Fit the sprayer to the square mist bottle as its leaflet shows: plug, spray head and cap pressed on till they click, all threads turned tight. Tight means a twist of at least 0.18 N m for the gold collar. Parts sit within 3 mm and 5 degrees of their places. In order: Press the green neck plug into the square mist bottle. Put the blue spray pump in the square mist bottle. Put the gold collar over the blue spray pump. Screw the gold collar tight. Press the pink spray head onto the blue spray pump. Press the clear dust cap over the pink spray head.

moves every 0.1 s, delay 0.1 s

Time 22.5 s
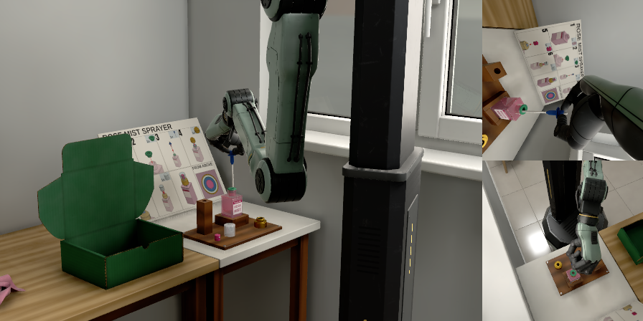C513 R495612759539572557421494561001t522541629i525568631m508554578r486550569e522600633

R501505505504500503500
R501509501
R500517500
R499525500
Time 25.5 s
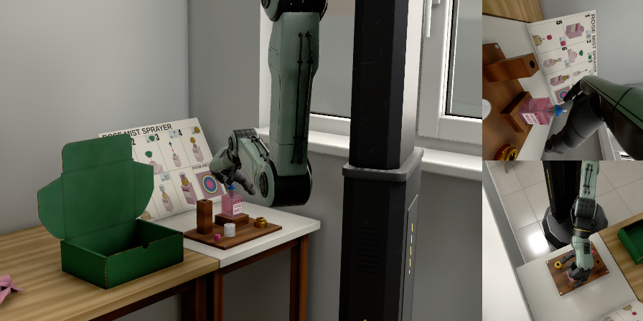C513 R497637759535575556425487564063t520499649i519611650m508553590r486548580e524601627

R515507496488507510500t500511500i500490500
R514507496488507510500t500511500i500490500
R514507496488507510500t500510500i500489500
R514508496487507510500t500509500i500489500
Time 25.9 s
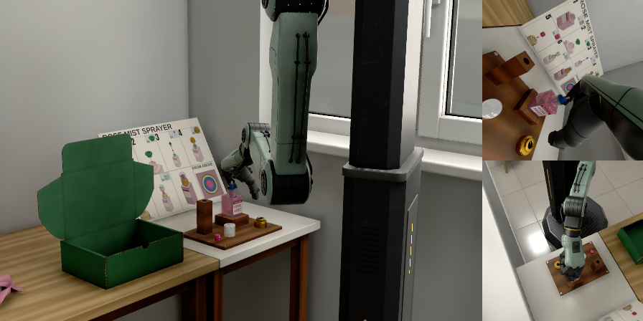C513 R503640757526588539433488573045t520513649i519599650m508553590r486548580e524601630

R514509497487507510500t500508500i500495500
R514510497488507510500t500502500i500496500
R513509497489507510500t500503500
R512510496489507509500t500501500i500496500m500500499r500500499
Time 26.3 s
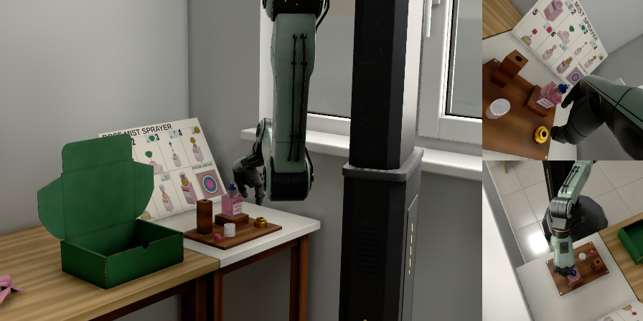C513 R509645754515597519443492582031t520522649i519591650m508553590r486548580e525600636

R512509496490506508500t500499500i500499500r501500500
R510508497492504507500t500501500m499500500r501500500
R507508498494503505500r500500501
R504506499496502503500r499500500
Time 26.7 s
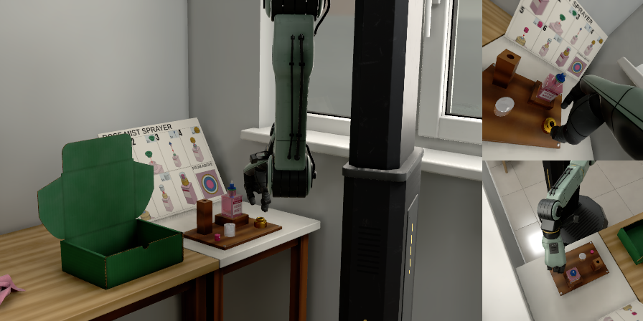C513 R513649752503600504451498587029t519522649i520588650m508553589r487548580e527599640

R503504500
R501501500499501500500
R500500500
hold
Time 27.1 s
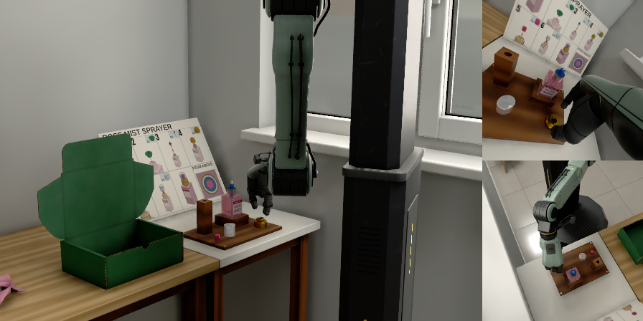C513 R514651751500600500453500588028t520523649i520588650m508553590r486548580e527599641

hold
R500506500
R500512500
R500518499501500500500
